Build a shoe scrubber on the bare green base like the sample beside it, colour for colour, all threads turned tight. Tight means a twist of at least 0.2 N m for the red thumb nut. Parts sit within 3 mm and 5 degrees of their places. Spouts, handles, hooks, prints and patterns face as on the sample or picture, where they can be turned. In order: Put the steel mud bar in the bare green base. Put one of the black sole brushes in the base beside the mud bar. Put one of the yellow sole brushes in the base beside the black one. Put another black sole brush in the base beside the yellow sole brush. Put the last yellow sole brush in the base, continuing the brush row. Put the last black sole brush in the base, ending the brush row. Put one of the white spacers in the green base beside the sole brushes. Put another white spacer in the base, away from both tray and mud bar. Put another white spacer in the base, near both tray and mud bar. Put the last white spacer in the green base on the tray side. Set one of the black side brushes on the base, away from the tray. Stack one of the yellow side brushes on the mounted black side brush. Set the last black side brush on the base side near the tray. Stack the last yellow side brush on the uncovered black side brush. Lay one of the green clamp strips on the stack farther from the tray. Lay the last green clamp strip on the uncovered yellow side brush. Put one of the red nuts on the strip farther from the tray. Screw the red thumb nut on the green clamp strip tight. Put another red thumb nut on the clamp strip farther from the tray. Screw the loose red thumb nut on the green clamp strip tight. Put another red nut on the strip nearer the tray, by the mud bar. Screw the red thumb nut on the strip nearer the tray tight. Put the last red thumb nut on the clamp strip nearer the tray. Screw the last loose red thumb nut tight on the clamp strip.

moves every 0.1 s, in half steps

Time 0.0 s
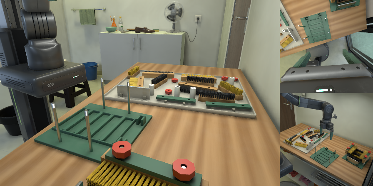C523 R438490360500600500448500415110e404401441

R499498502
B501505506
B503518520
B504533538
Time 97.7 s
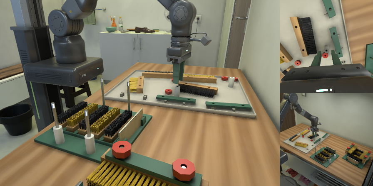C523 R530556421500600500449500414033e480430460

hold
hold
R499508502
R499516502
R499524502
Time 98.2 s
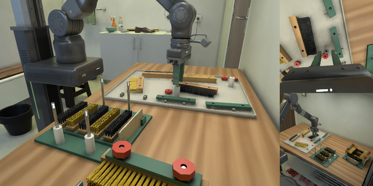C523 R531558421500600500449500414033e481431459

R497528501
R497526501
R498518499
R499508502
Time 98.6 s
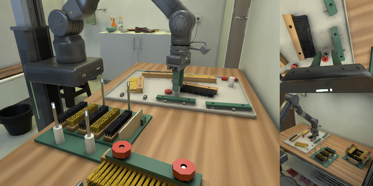C523 R530563421500600501449500414033e483434458

R499502502
R499498502498500499500
R498498499498500499478
hold
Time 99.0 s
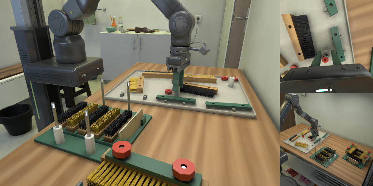C523 R531564421500600500449500414033e483434459

hold
hold
hold
hold
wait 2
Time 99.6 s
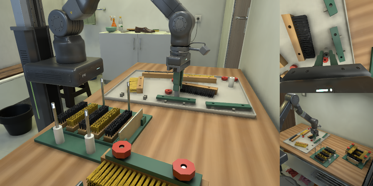C523 R531564421500600500449500414019e483434458

R499490502
R497478501
R495460497
R488446492
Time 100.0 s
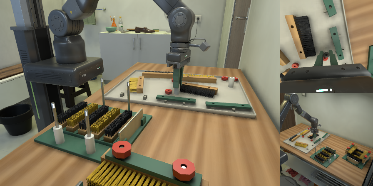C523 R530559421500600500449500414019e481431459

R471446477
R452452462
R439454451
R433456446
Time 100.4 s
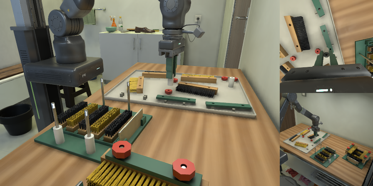C523 R521548413500600500449500414019e471424457

R431456445
R434454444
R433454446
R433456446
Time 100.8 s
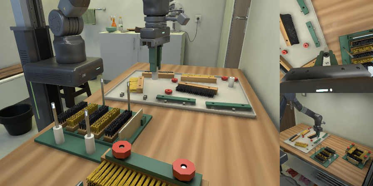C523 R506538401500600500449500414019e460418453

R433458446
R435462447
R441476452
R451492459
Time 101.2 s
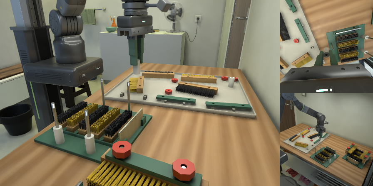C523 R492531389501600500449500414019e451415449

R466504475
R481510489
R493508497
hold
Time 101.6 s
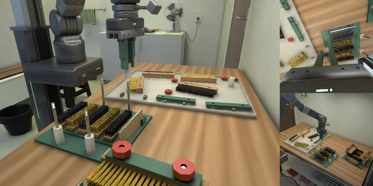C523 R487533385500600500449500414019e450416447

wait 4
R498498504
hold
hold
hold
R501506503
R500514504
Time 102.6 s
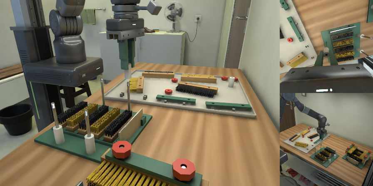C523 R487533385500600500449500414019e450416446

R498516504
R499512502
R499512502
R499512502
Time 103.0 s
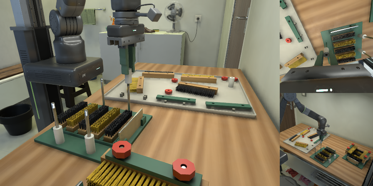C523 R487537385500600500449500414019e452417445

R499512502
R499512502
R498510504
R498508504
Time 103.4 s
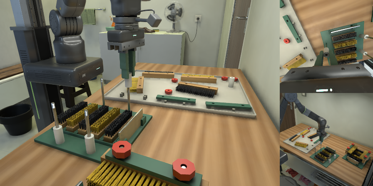C523 R487540385500600500449500414019e453418444

hold
R499500502
hold
hold
R499506502
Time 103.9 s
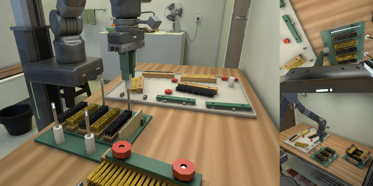C523 R487541385500600500449500414019e453419444

R499518502
R499536502
R499550502
R499556502
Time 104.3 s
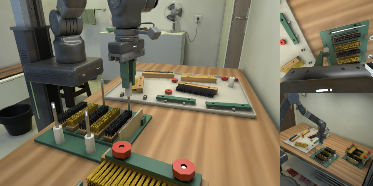C523 R487548385500600500449500414019e456422440

R499554502
R499548502
R498542504
R498530504
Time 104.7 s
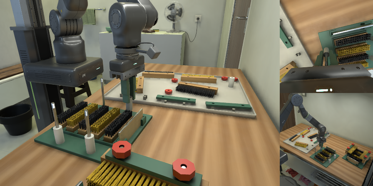C523 R487558385500600500449500414019e461428436

R499520502
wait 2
R499498502
hold
R499498502500500500511
hold
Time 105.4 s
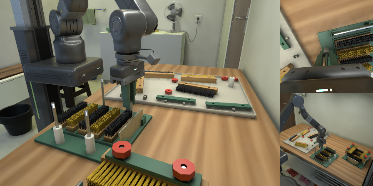C523 R487562385500600500449500414019e462430435

hold
hold
hold
hold
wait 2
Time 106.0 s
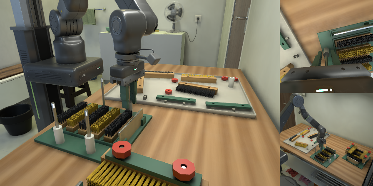C523 R487562385500600500449500414030e462430435

R498488504
R498472504
R499450502
R499430502
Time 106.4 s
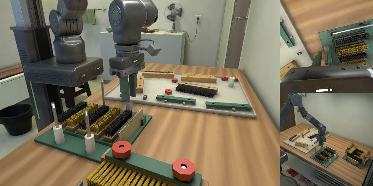C523 R487557385500600500449500414030e460426437

R499414502
R503410504
R520432514
R541462526500500500503
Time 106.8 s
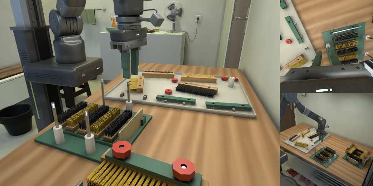C523 R489539386500600500448500414030e453418445

R565486540
R582500550
R589510556
R589514556
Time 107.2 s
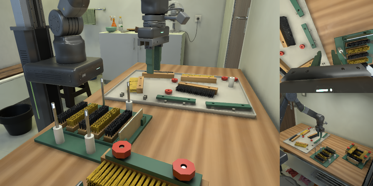C523 R509539397500600500449500414033e461420450

R589516556
R589516556
R589516556
R589514556
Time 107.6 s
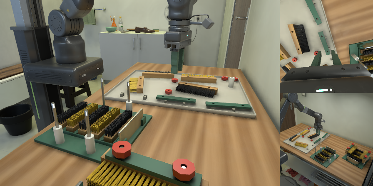C523 R529543409500600500449500414033e472425455

R589514556
R589516556
R589516556
R590514554
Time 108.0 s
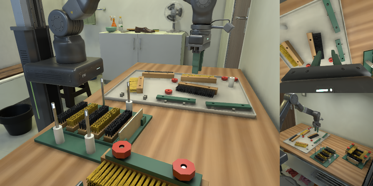C523 R547546420500600500449500414033e484433461

R590514554
R590516554
R589516556
R589514556
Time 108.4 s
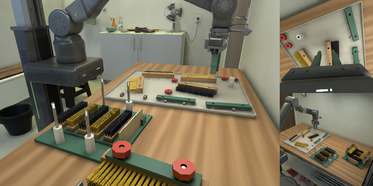C523 R567550432500600500448499414033e495445467

R590514554
R588516553
R577514548
R563512539
